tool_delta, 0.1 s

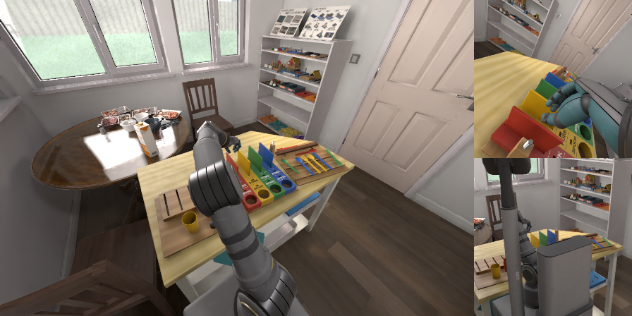R -25 471 631, -6 96 29, 87 -9 48, 12, tips 12 27 105, 17 52 105, 4 52 106. Base. Head -33 39. Camera 661, 0 63 77, 100 0 0

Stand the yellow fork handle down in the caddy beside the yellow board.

R502500491500500500499t500500500i500501500m500500500 B500500500
